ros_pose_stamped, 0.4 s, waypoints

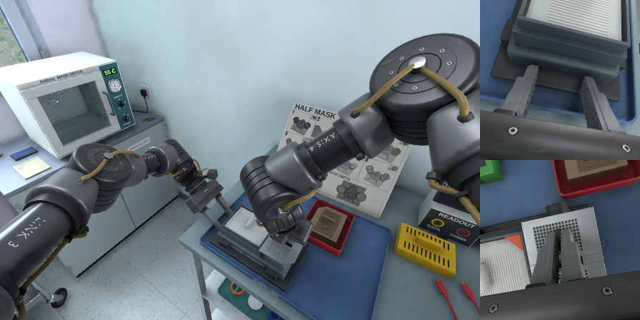R 517 -95 960, 42 -24 -88, -51 -86 0, 5. L 600 88 889, -39 -67 -64, -86 51 0, 49. Base. Camera 135 6 1479, 79 6 -61, 7 -100 0
right_pose: {position: {x: 0.5171, y: -0.0945, z: 0.9600}, orientation: {x: 0.935, y: -0.254, z: 0.241, w: 0.065}}
right_gripper: {position: 0.0051}
left_pose: {position: {x: 0.6000, y: 0.0881, z: 0.8888}, orientation: {x: 0.449, y: -0.785, z: 0.212, w: 0.370}}
left_gripper: {position: 0.0490}
base: {forward: 0.0000, left: 0.0000, turn_left: 0.000}

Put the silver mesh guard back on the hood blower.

right_pose: {position: {x: 0.5289, y: -0.0721, z: 0.9836}, orientation: {x: 0.961, y: -0.122, z: 0.246, w: 0.032}}
right_gripper: {position: 0.0000}
left_pose: {position: {x: 0.5997, y: 0.0883, z: 0.8807}, orientation: {x: 0.450, y: -0.787, z: 0.210, w: 0.365}}
